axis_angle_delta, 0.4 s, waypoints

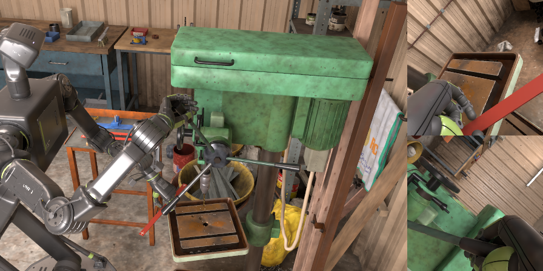R 594 -130 1330, 82 57 -2, -57 81 -13, 0, tips 16 56 119, 24 59 126, 5 39 119, -11 44 119, -27 50 109. L 478 50 765, 1 0 -100, -90 43 -1, 7, tips 18 -31 107, 18 -61 108, 7 -45 63, -10 -42 56, -22 -42 51. Base. Camera 634 -1088 1864, -1 84 -54, 100 4 4

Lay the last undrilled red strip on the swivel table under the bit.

right position: 0.2 -0.7 -0.3; rotation: -0.14 -0.02 0.99 0.4; thumb: 0.5 1.6 -0.9; index: -0.4 -1.7 -0.6; middle: 0.0 -0.2 -0.1; ring: 0.0 -0.2 -0.1; little: -0.1 0.0 0.0
left position: 3.1 -4.9 -2.2; rotation: -0.08 0.19 -0.98 5.5; gripper: 0.0; thumb: 0.0 -0.5 -0.3; index: 0.1 0.7 -0.4; middle: 0.0 0.0 0.0; ring: 0.0 0.0 0.0; little: 0.1 0.1 0.0
base: 0.0 0.0 0.0
